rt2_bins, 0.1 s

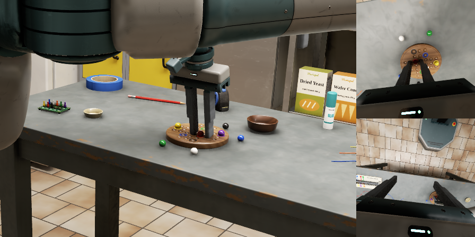R 533 -258 309, 0 0 -100, 0 100 0, 128. L 767 -31 29, 21 0 -98, 0 100 0, 29. Camera -398 -642 467, 82 48 -30, 52 -86 5

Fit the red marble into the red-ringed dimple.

0 128 128 128 128 128 128 0 128 128 134 128 128 128 197
